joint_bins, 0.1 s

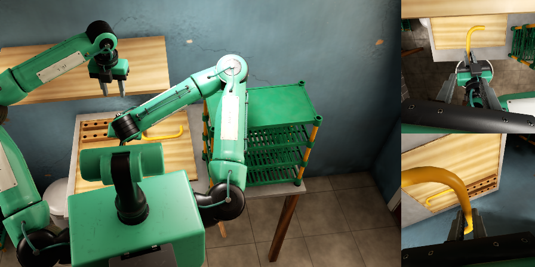R joints 118 22 -101 128 73 -81 -55, 487 -12 327, 61 6 -79, 19 95 22, 14. L joints 127 15 -85 87 -55 105 -123, 480 -11 538, 1 1 -100, -36 -93 -1, 44. Torso joints 649. Base. Camera -465 -33 1363, 64 -18 -75, -27 -96 0

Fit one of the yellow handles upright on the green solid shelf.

132 141 133 136 134 128 124 0 128 128 128 128 128 128 128 102 128 128 128 128
